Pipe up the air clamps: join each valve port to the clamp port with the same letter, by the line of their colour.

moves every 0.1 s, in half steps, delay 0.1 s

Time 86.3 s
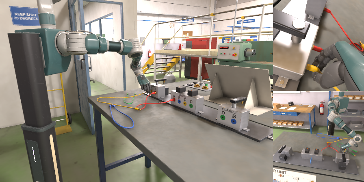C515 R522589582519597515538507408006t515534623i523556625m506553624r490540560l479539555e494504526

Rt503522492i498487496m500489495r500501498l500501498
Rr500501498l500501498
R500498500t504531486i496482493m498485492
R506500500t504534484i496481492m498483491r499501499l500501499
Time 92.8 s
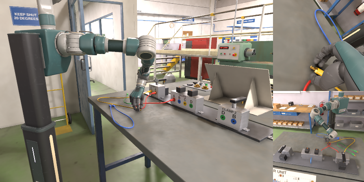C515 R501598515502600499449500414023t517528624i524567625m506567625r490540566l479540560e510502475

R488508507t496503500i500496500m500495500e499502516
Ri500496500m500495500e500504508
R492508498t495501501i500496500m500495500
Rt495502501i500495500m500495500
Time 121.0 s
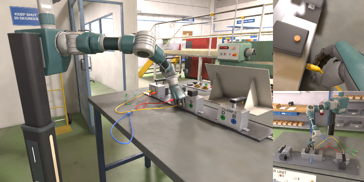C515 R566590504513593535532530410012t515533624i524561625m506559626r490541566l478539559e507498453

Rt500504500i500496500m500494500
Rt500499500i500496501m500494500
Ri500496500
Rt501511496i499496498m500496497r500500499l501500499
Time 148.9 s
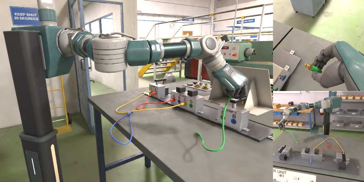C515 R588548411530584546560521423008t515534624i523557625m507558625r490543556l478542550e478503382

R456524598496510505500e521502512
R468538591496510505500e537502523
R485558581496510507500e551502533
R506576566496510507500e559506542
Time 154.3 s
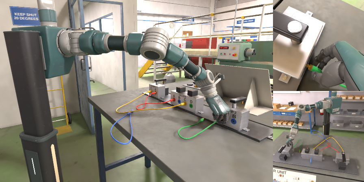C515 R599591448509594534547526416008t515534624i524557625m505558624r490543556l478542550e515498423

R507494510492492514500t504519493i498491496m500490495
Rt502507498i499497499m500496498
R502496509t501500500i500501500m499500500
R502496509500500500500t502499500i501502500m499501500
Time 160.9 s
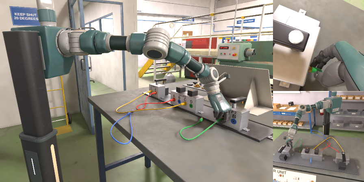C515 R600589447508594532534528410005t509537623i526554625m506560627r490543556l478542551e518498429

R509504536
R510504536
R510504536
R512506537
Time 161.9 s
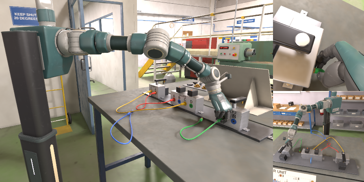C515 R602589448508595532533527410003t502539622i525553625m507559627r490543556l478542551e519499434

R487500494t501499500i501500500m499500500
R474502488505496495500t501499500i501501500m498502500
R465506492506500493500t501499500i501501500m499502500
R468506497504500495500t500498499i500501499m499502499
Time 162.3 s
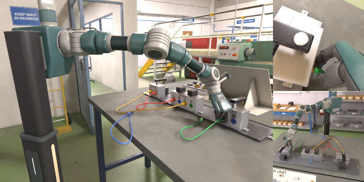C515 R601589448509594534535529411007t502536622i525556626m508561627r490543556l478542551e517498428

Rt502495500i500505499m499504499r500499501l500499501
Rt507491502i499510500m499506499r500499502l500500503
Rt509493502m500504499r500498506l500499504
Rt508496501m500501499r500499504l501497504
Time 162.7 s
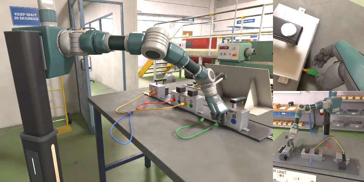C515 R597590448511593535536529411018t505531622i525562625m506566626r490542557l478541552e515498423

Rt506499501l501498504
Rr500498503l501499504
R496498499r500498503
Rr500499503
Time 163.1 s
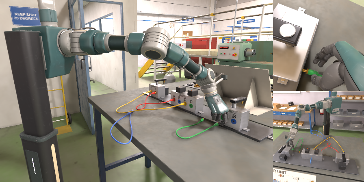C515 R597590447511593535535529411024t514527624i524566625m506567625r490540563l479539558e515498422

hold
Rr500501501
Rr500501501
R494498500r500501501
R493498504t501500500 B500499499
R491498510r500500501 B499498497
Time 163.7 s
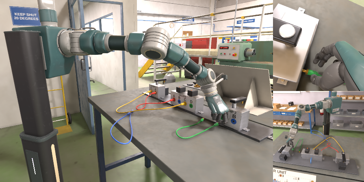C515 R597590447511593535535529411024t514527624i524566625m506567625r490540565l479539559e515498422

R491498516500498500500 B498496496
R490498522 B498495495
R488498528500498500500 B497494494
R486498534500496500500 B497493492
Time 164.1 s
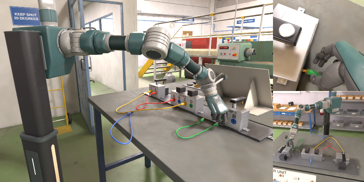C515 R597590447511593535535529411024t515527624i524566625m506567625r490540566l479539559e517498420

R485496537 B496492491
R482496541502496501500 B496491489
R481498546500494500500 B495490488
R479498550500494500500 B495489487
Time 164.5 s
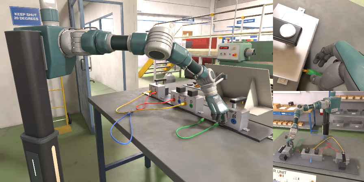C515 R597590447511593535535529411024t515527624i524566625m506567625r490540566l479539559e519498416

R478498556500494500500 B494489487
R477498558500494500500 B494488486
R476498562500494500500 B494487485
R475498566500494500500 B494486484
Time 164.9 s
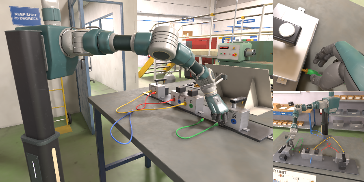C515 R597590447511593535535529411024t515527624i524566625m506567625r490540566l479539559e522498412

R475498568502494501500 B493485484
R474498570502494501500 B493485483
R474496570500494500500 B492485482
R471498573500492500500 B492485482
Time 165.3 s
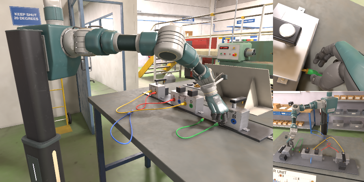C515 R597590447511593535535530411024t515527624i524566625m506567625r490540566l479539559e527498406

R470498575500492500500 B492484482
R472498575500492500500 B493484482
R474498576500492500500 B492484481
R472498575500494500500 B492484481
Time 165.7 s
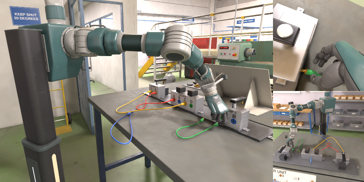C515 R597590447511593535535529411024t515527624i524566625m506567625r490540566l479539559e532498401

R471498573500494500500 B492483482
R472498571502492501500 B493484482
R473498573502492501500 B493484482
R473498571500494500500 B493485482
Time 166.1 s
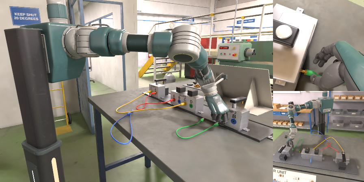C515 R597590446511593535535530411024t515527624i524566625m506567625r490540566l479539559e538499395

R474496570501494498500 B493485484
R478498564500494500500e511498543 B493486484
R476498562500494500500e512498547 B493487485
R479498560500494500500 B493487485
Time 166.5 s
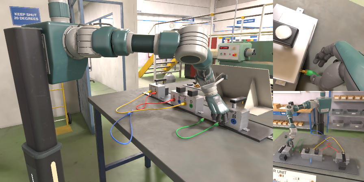C515 R597590446511593535535529411024t515527624i524566625m506567625r490540566l479539559e541499392

R478498556500494500500 B494488486
R481498551500494500500 B495489487
R482498547 B496490488
R483498545500496500500 B496490489
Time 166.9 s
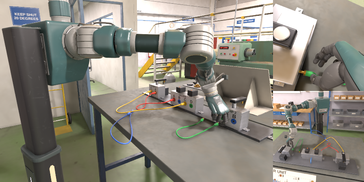C515 R598590445511593535535529411024t515527624i524566625m506567625r490540566l479539559e544499390

R485498539500496500500 B496491490
R487498532500496500500 B496493492
R486498527 B497494493
R487498523500498500500 B497495494
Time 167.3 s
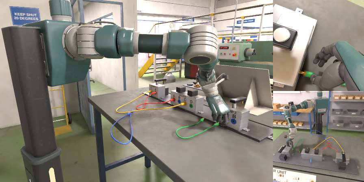C515 R598590445511593535535529411024t515527624i524566625m506567625r490540566l479539559e546500389

R490500520 B498496495
R494500513 B499497497
R494498507
hold
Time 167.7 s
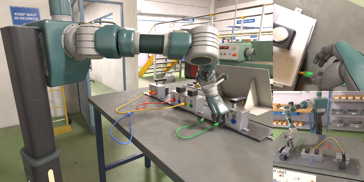C515 R598590445512593535534529411024t515527624i524566625m506567625r490540566l479539559e546500388

R496498501500498500500
hold
hold
R497498503492494498500
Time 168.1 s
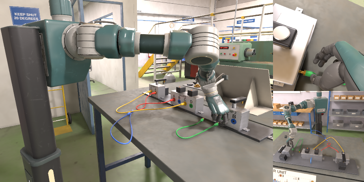C515 R598590446511593535535529411024t515527624i524566625m506567625r490540566l479539559e547500388

R495500509484488498500
R494500515478486498500
R496500515476484495500
R494500513476484495500
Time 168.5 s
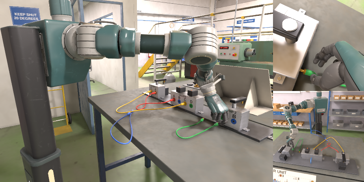C515 R597590447510596525542518411024t515527624i524566625m506567625r490540566l479539559e547500395

R494502513476486495500t500503500i500497500m500498500
R497512512479486494500t500505499i499498499
R497524512483488495500t501515496i499493498m500493498r500500498l500500498
R500530508490494497500t500502500i500499500m500499500r499500500l500500501
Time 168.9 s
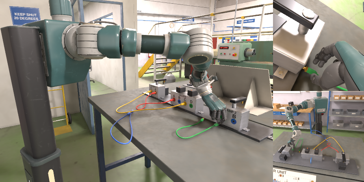C515 R597591449511599512551505414020t515530624i524564625m506565625r490540566l479539559e547501401

R500528506496498499500t501508497i499495499m500496498r500500498l500500499
R500518500t499493502i500502501m500502501r500500501l500500501
hold
R496500499t499492502i501503501
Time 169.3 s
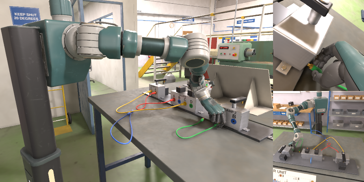C515 R598597450512599507554500416011t516536622i523561624m506562624r490540565l478539559e547505406

Rt500497501
Ri500501500
hold
R498498499t500501500i500499500
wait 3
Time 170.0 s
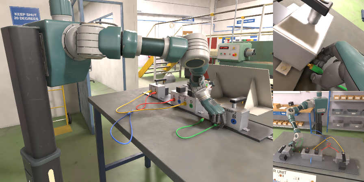C515 R598597450512599507554500416019t515530625i524563625m506564625r490540566l478539559e547505406

R500498500t500501500i500499500m500499500
R502496501t500504500i500497500m500498500
Rt500506500i500495500m500495500
Rt500506500i500495500
Rt500501500i500499500m500495500
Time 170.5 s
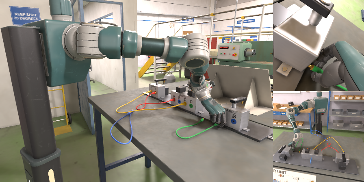C515 R599597450512599507554500416012t515534625i524560626m506561625r490540566l478539559e547505406

Rt501506498i499497499m500498499
Rt502517494i498492497m499494497r500501498l501500498
Rt503526490i498488496m499490495r500500497
Rt503527488i498486494m499488494r500500497l501501497
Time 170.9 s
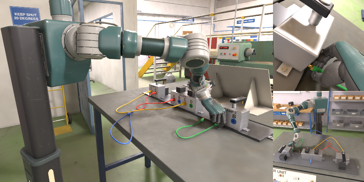C515 R599597450512599507554500416009t515535624i524559626m506559625r490540565l479539558e547505406

Rt503526489r500500497
Rm499487494r500500497l501500498
Ri497486495r500500497l500500498
Rr500500497l500500498
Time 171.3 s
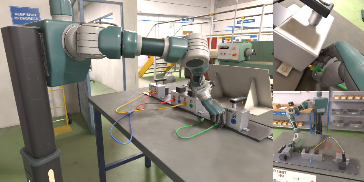C515 R599597450512599507554500416008t515536624i524559625m506559625r490540561l479540555e547505406

hold
Rm500488494r500501497l500501498
hold
R495496496
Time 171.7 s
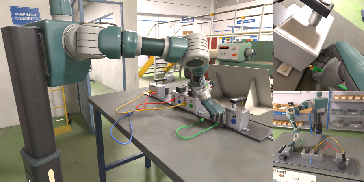C515 R599597450512599507554500416008t515536624i524559625m506559625r490541558l479540553e547505406

R480488488505500497500r499501499l500501498
R468480481510502493500
R471480479517504492500
R483484485521506493500r500501499
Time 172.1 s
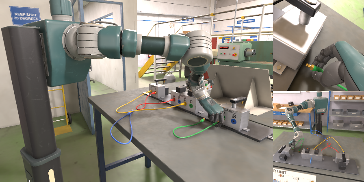C515 R595595448515598512553502415008t515536624i524559625m506559625r490542557l478541551e547503401

R494486490524508496500
R498486493524508496500
R496488493524508496500
R496488493524508494500
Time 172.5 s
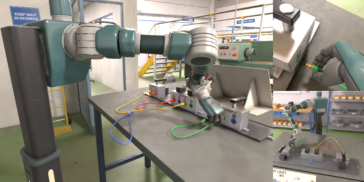C515 R594592446519594527549515414008t515536624i524559625m506559625r490542556l478542551e547501391

R496490493522508496500
R496490493516506496500
R497494497509504498500
hold
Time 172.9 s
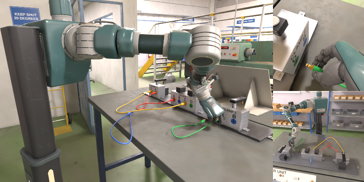C515 R594591445524589538545525414008t515536624i524559625m506559625r490542556l478542551e546501383

hold
hold
R496498499
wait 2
R496500499
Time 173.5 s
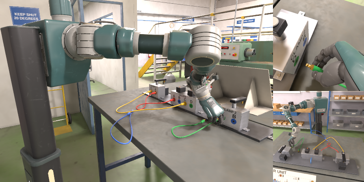C515 R594591446524589539544526414008t515536624i524559625m506559625r490542556l478542551e546501383

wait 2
R498498499
hold
R505498504
R518498511
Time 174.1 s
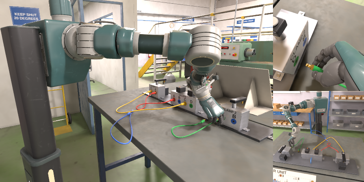C515 R594591445524589539544526414008t515536624i524559625m506559625r490542556l478542551e546501383

R525498515
R521498514
R514498510
R509498507
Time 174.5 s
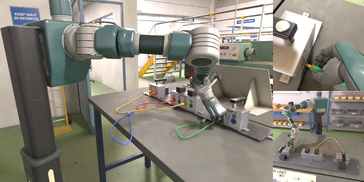C515 R599591448523589539544526414008t515536624i524559625m506559625r490542556l478542551e546501386

R505498504
hold
R499498502
hold
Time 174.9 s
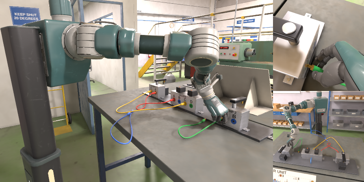C515 R600591449523589539544526414008t514536624i524558625m506559625r490542556l478542551e546502388

hold
R502494501495496511500
R508490502488494521500
R511488505485492529500e505490541
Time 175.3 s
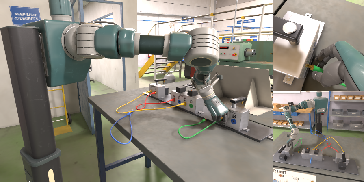C515 R600591449521590538544526414008t514536624i524558625m506559625r490542556l478542551e547501388

R512488508485492529500i498487495m499486493r500501500e503494542
R510490507490494522500e503498540
R509492507494496515500t505519493i498491497m500489495e502506530
R507494506496498507500t502507498i499497499m500496498r500499500
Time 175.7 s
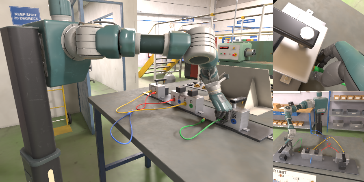C515 R602589449501596530543526414008t512536624i524558625m505560625r490543556l478542551e547500396

Rt500499500i500501500m500501500
Ri500501500m500501500
Rt501499500i500502500m500502500
Rt501498500i500502500m500502500
